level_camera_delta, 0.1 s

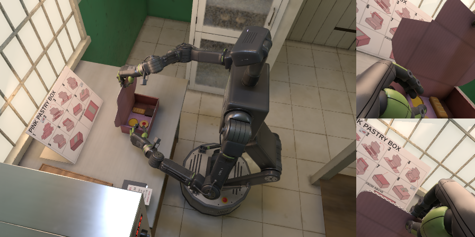R -228 1011 885, -32 95 1, -92 -32 22, 0, tips 15 36 124, 21 50 126, 4 51 125, -13 52 121, -27 55 109. L -147 1202 760, 2 30 95, 98 20 -9, 16, tips 15 -31 124, 24 -62 125, 7 -63 126, -10 -40 66, -22 -39 59. Base. Camera 2075, 4 83 56, 100 -4 0

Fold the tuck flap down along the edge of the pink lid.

R500501500500500500499t506541478i498480489m501493495r501495498l500498499 L500501500500500500499t500500500i500500500m499501500r500500500l500500501 B500500500
